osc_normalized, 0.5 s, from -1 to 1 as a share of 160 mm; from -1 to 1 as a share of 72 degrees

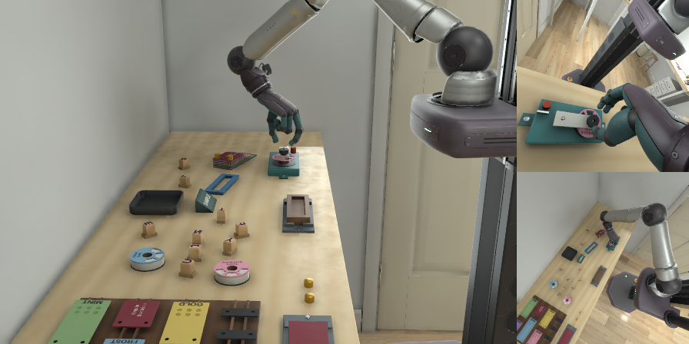R 421 -273 90, -1 -1 -100, -89 47 0, 34, tips 15 22 124, 24 71 126, 6 71 125, -10 40 66, -21 39 60. Base. Camera 580 1262 516, -5 -95 -32, -100 6 -1

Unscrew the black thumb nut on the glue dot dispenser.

[0.012, 0.000, 0.012, -0.001, -0.003, -0.911, 0.30, 0.000, 0.000, 0.000, 0.000, 0.000, 0.000, 0.000, 0.000, 0.000, 0.000, 0.000, 0.000, 0.000, 0.000, 0.000, 0.000, 0.000, 0.000]
